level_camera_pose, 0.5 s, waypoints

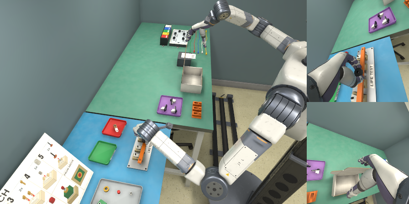R 247 512 1073, 0 100 0, -76 0 66, 96, tips 15 -12 123, 21 106 124, 4 106 125, -13 107 122, -28 104 102. L -37 820 618, 0 100 0, 31 0 -95, 23, tips 16 -27 124, 24 -64 124, 6 -66 125, -10 -42 56, -22 -41 51. Camera 886, 0 67 74, 100 0 0
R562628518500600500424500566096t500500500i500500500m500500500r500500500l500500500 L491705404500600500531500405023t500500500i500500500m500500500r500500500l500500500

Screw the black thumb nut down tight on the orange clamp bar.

L490705404500600500573500431036t498507500i500492501m500494501r500501506l501502505
